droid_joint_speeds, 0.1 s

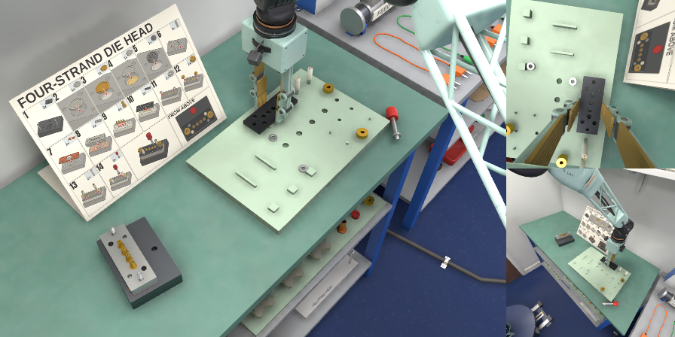R joints 21 59 74 0 47 67, 920 -347 51, 0 0 -100, 100 3 0, 53. Torso joints 148. Camera 294 377 1041, 42 -44 -79, -72 -69 0

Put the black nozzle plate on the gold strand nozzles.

[-0.01, -0.05, 0.02, 0.00, 0.03, 0.01, 0.75, 0.000]
